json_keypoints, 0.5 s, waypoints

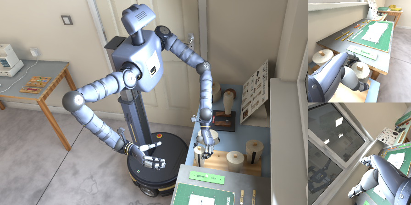R 380 -482 459, 83 55 -9, 56 -82 12, 96, tips 15 -12 123, 21 106 124, 4 106 125, -13 107 122, -28 104 102. L 460 -217 160, -33 -46 -82, -82 57 1, 73, tips 15 -2 125, 21 -90 125, 4 -91 125, -13 -91 122, -27 -91 108. Base. Camera 831 -1106 1477, -42 61 -68, 88 44 -15
{"right": {"points": [280.8, -547.5, 470.3, 348.1, -434.0, 451.8, 412.7, -529.2, 466.0], "thumb": [15.0, -12.1, 123.0], "index": [21.1, 105.7, 124.2], "middle": [4.0, 106.3, 125.3], "ring": [-12.5, 106.7, 121.6], "little": [-28.1, 104.4, 102.2]}, "left": {"points": [500.4, -161.0, 258.2, 422.3, -189.8, 160.0, 498.7, -243.4, 159.2], "thumb": [14.9, -2.0, 124.6], "index": [21.2, -90.1, 125.3], "middle": [4.3, -90.7, 125.3], "ring": [-12.6, -90.7, 121.5], "little": [-27.5, -91.5, 108.2]}, "base": [0.0, 0.0, 0.000]}

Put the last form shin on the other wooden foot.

{"right": {"points": [280.8, -547.1, 470.4, 348.1, -433.5, 451.8, 412.8, -528.7, 466.1], "thumb": [14.9, -12.0, 123.1], "index": [21.1, 105.6, 124.3], "ring": [-12.6, 106.7, 121.6]}, "left": {"points": [498.1, -164.1, 252.3, 433.4, -202.2, 153.8, 483.5, -237.2, 153.4], "thumb": [15.7, -24.5, 123.2], "index": [20.7, -73.3, 124.8], "middle": [4.2, -78.4, 124.9], "ring": [-12.6, -78.1, 121.6], "little": [-27.5, -80.1, 109.4]}}
